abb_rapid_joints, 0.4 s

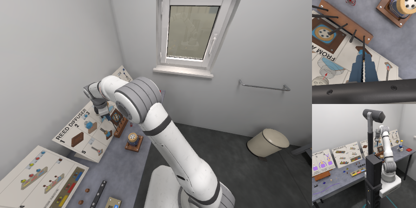R joints -65 41 77 -1 63 114, 331 568 218, 0 -3 -100, -75 -66 2, 4. Torso joints 512. Base. Camera 3 170 766, 68 17 -71, 24 -97 0
MoveAbsJ [-64.7,40.6,77.4,-0.8,63.4,114.1], vmax, fine, tool0;
g_MoveTo 3.7;
Set_torso [512.2];
Set_base [0.0,0.0,0.0];

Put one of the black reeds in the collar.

MoveAbsJ [-63.8,32.8,79.6,-0.5,68.5,113.0], vmax, fine, tool0;
g_MoveTo 0.0;
